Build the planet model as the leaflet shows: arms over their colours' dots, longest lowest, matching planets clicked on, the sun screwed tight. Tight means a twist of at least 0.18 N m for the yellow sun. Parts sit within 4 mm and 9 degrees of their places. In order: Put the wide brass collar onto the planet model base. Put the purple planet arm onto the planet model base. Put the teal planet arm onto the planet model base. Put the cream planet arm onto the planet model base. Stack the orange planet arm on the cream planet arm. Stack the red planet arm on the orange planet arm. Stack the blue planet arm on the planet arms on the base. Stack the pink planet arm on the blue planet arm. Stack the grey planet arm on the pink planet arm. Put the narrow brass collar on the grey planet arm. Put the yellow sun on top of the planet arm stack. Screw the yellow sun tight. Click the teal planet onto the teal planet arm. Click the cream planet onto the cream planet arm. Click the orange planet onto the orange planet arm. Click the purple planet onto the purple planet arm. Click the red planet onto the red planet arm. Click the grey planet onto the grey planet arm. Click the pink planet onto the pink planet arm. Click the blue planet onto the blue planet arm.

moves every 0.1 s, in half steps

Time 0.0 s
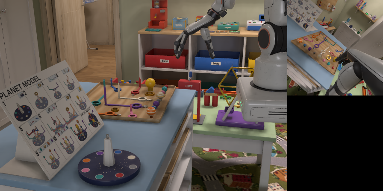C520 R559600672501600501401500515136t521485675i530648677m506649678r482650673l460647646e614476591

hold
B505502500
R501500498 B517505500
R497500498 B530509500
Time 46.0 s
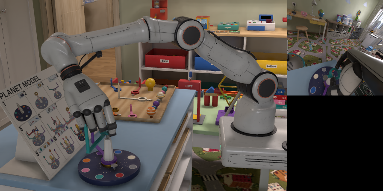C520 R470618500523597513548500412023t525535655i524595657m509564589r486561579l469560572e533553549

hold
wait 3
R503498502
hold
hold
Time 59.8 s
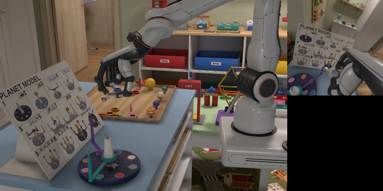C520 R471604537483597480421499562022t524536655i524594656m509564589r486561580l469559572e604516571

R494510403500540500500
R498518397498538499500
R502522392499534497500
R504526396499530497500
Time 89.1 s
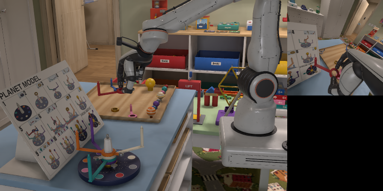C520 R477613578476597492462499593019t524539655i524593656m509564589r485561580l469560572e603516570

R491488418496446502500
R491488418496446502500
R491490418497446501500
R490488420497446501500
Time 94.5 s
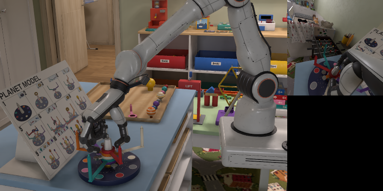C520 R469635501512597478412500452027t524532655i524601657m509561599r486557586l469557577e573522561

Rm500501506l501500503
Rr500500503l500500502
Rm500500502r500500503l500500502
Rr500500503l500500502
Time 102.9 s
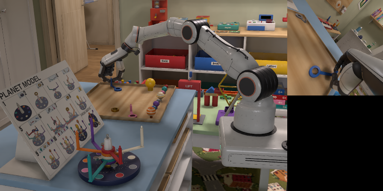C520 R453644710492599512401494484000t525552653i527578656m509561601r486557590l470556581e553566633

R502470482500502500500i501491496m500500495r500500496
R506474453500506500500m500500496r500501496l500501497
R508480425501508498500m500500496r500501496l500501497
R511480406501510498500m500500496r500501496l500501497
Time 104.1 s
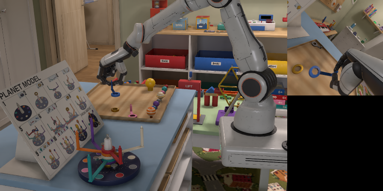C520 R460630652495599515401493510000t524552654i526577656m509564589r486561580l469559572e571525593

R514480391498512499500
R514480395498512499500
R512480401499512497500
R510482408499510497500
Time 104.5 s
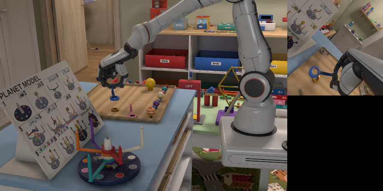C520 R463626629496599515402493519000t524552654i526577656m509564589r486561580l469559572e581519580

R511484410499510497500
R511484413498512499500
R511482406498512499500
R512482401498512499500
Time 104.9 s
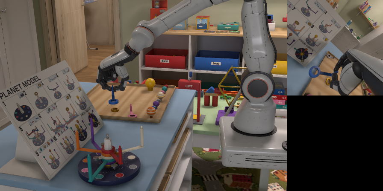C520 R465623612497599516404493527000t524552654i526577656m509564589r486561580l469559572e589517574

R513482397499512497500
R512482394499514497500
R513480390497514498500
R514480388497514498500
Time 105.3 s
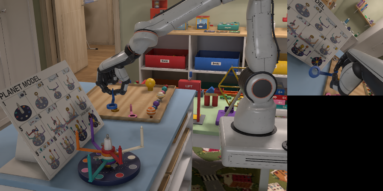C520 R468619585499599516408493537000t524552654i526577656m509564589r486561580l469559572e595516570

R514482391498514496500
R514482391499512497500
R513484393498512499500
R512484391497514498500
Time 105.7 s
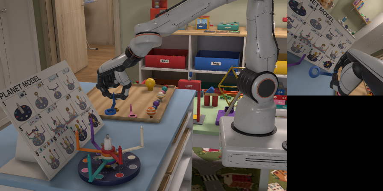C520 R470615562499599516412492547000t524552654i526577656m509564589r486561580l469559572e595516568

R513482390498514496500
R514484391498514496500
R514484391498514496500
R513484393498512496500
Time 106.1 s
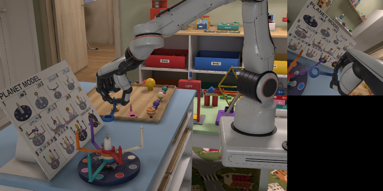C520 R473611541501599516417492555000t524552654i526577656m509564589r486561580l469559572e589517563

R514484395498512496500
R514492410498512496500
R509510438
R504520466498504496500
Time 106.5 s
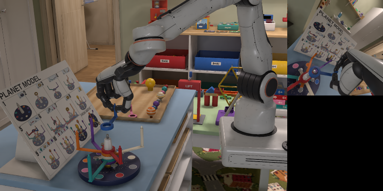C520 R475610521503599516421492561000t524552654i526577656m509564589r486561580l469559572e582520554

R502514489
R501504498497500498500
hold
hold
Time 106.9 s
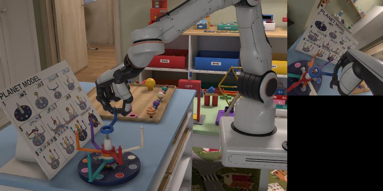C520 R475612520504599515422494562000t524552654i526577656m509564589r486561580l469559572e581520553

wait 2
R502500504
hold
R502498504
hold
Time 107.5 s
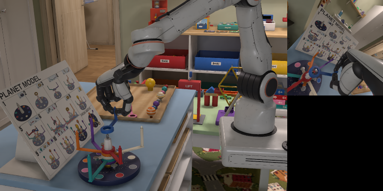C520 R475612520504599515421494562000t524552654i526577656m509564589r486561580l469559572e581520554

hold
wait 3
R502508501499502502500
R502518501501502503500
R504524501501502503500
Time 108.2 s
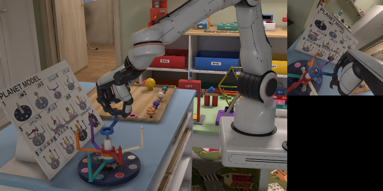C520 R475614520503599515422493562000t524552654i526577656m509564589r486561580l469559572e580521553

R504524501501502503500
R502532501
R502542501
R503538502
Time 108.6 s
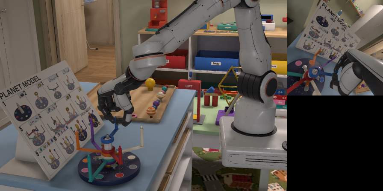C520 R475621520502599515423492563000t524552654i526577656m509564589r486561580l469559572e579521551

R502528501
R502518501
R502514501
R502508501
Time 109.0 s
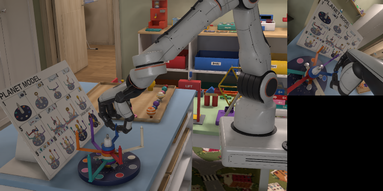C520 R475627520502599515423492563000t524552654i526577656m509564589r486561580l469559572e577522550

hold
hold
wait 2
Rt501505498i501496498
Rt501500500i500499500
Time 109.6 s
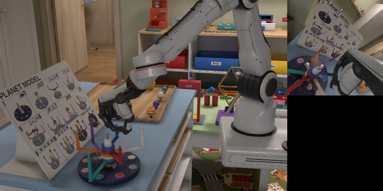C520 R475627520502599515423492563000t524552654i526577656m509564589r486561580l469559572e577522550

Rt500499500i500501500
Rt500498500i500501500
Rt500498499i500502499
Rt500497500i499503500
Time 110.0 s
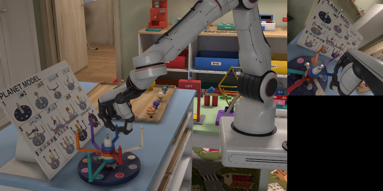C520 R475627520502599515423492563001t524550653i526580656m509564589r486561580l469559572e577522550

Rt500492501i498510500m500498506r500497504l501498503
Rt500494501i499509500m500499508r500498504l501496505
Rt500497500m500500508r500497509l501498507
Rm500500509r500500506l500499505
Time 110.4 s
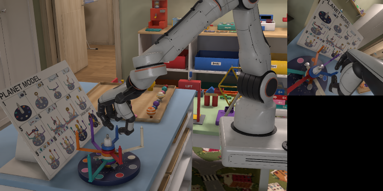C520 R475627520502599515423492563011t524544654i525589656m509563598r486558587l469556579e577522550

Rm500500503r500499503
Rm500500503r500500503l501500502
R502490501m500500503l501500502
R502478501t501500501r500500503l501500502
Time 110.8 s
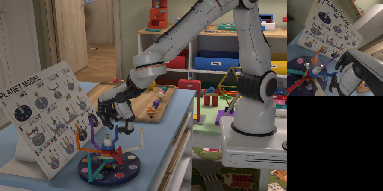C520 R475626520502599515423492563011t524544654i525590656m509562603r486558591l470556582e577522550

R503466507r500500503l500500503
R501458516m500500502
R503470538500502500500r500499502
R507494571500504500500
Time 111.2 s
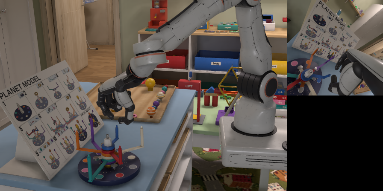C520 R476620526502599515423492564011t525544655i525590656m509562605r486557594l469556584e580520554

R509514593500506500500
R509518603500506500500
R508516605500506500500
R510516606500506500500
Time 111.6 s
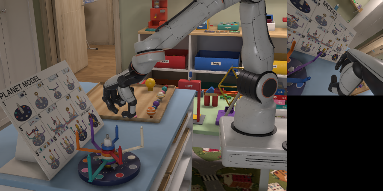C520 R477624548504599514426493567011t525544655i525590656m509562605r486557594l469556584e586518561

R510518606500506500500
R510518606502506501500
R510518606503506499500
R510518606503506499500
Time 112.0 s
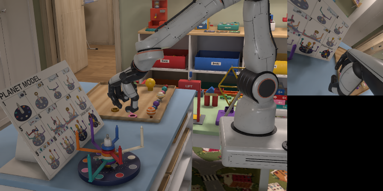C520 R479628568505599513428494569011t525544655i525590656m509562605r486557594l469556584e591517566

R509518603502506501500
R509518603503506502500
R510518606503506502500
R510518606502506501500
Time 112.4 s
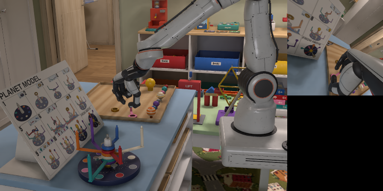C520 R481632591506599513431495572011t525544655i525590656m509562605r486557594l469556584e592517569

R509518603503506499500
R509518603503506499500
R508516588
R507510568503504502500
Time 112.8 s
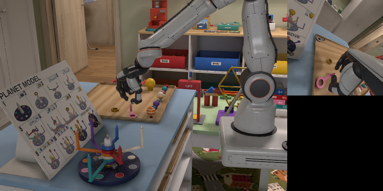C520 R483637614507599512434496575011t525544655i525590656m509562605r486557594l469556584e590517572

R505506542
R502502518
hold
hold
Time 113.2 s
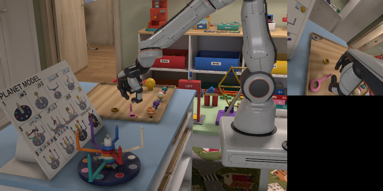C520 R484637618507599513435494575011t525544655i525590656m509562605r486557594l469556584e589517573

hold
hold
R501520498
R501538498
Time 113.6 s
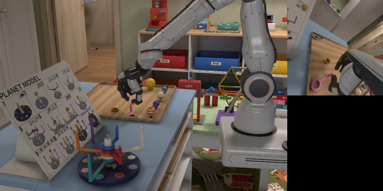C520 R484639618507599513435494575011t525544655i525590656m509562605r486557594l469556584e588517573

R500544500
R502534501
R502520501
hold
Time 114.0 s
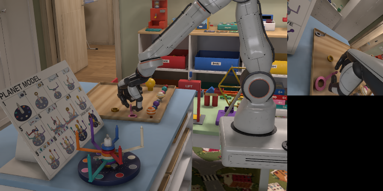C520 R483647618507599513435494575011t525544655i525590656m509562605r486557594l469556584e583518574

hold
R503498499
hold
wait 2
Rt499505500i500496501
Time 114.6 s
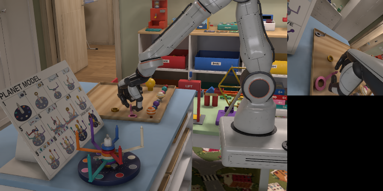C520 R484646618507599513435494575011t525544655i525590656m509562605r486557594l469556584e583518573

hold
Rt500504500i501495500
Rt500503500i501494500
Ri500494500
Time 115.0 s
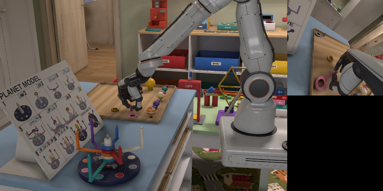C520 R484646618507599513435494575004t524548655i525585657m509562605r486557594l469556584e583518573

Rt500503500i500495500
Rt500503500i500494500
Rt500504500i501494500
Rt500501499i500498499r500500499
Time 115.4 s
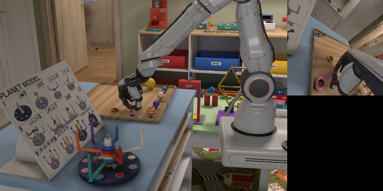C520 R484646618507599513435494575000t524551655i526579658m509562605r486557594l469556584e583518573

Rt501505497i501495496m500500497r500501497l501500498
Rt502509495i502492494m500499495r500500496l501501496
Rt502510495i502491494r500500496
R500490500t502510495i502490495m500500495r500500496l501501496
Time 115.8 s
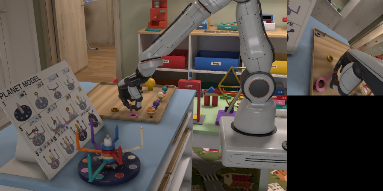C520 R484646618507599513435494575000t525552654i527578656m509561601r486557590l470557581e583518573

R500478500t501510496m500500495r500500496l501501497
R501464496m500500496r500500496l501501497
R499454487500496500500m500500496r500501496l500501497
R493452464500484500500m500500496r500501496l500500497
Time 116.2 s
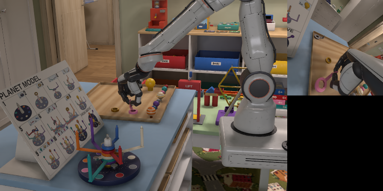C520 R483639617506599514434494575000t524553654i527577656m509562596r486557585l470558577e588517572

R486460432498470499500m500500496r499501496l500501497
R481466407498460499500m500501496r499501497l500501497
R479468396500454500500
R479470396500454500500m500502498r500502498
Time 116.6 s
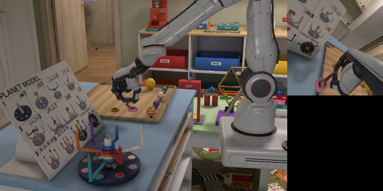C520 R479631598502599516416493553000t524553654i527578656m509563590r486558581l469559573e596516570

R478470398497454501500
R478468395496454499500
R479468396496454499500r499502499l500500499
R479470396496454499500
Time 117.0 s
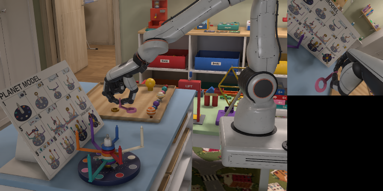C520 R474625576498599517403494522000t524553654i527578656m509564589r486560580l469559573e600516570

R477468396496454499500
R478468395496454499500
R478470395494454501500
R478470398494454501500
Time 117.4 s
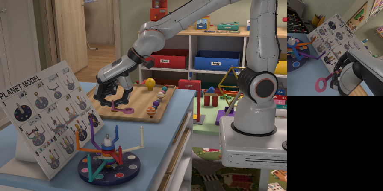C520 R469618553493599515401494487000t524553654i527578656m509564589r485561579l469559572e599516569

R477468399496454499500
R478468395496452499500
R478468395494454501500
R478468398494454501500
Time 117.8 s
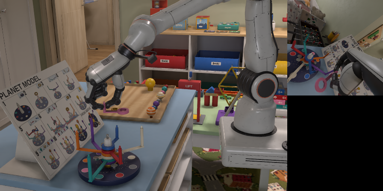C520 R463611530489599511411495455000t524553654i527578656m509564589r485561579l469559572e592517567

R478468398494454501500
R477470399496454499500
R478468398496454499500
R478486405494458501500
